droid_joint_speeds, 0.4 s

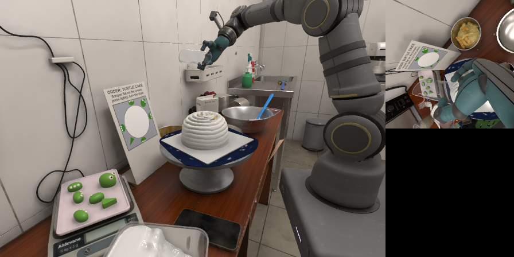R joints 36 15 -20 77 53 97 52, 436 -191 1168, 45 88 -14, 29 -29 -91, 23, tips 14 15 91, 13 64 92, 5 38 53. Torso joints 488. Base. Camera 324 470 1182, 20 -91 -35, -98 -20 -3

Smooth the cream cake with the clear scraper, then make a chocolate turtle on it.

[-0.26, -0.12, -0.07, -0.02, -0.31, 0.08, 1.77, 0.90, 0.000, 0.000, 0.000, 0.000, -0.002, 0.000, 0.000, 0.000, -0.003, 0.000, 0.000, 0.000, 0.000]
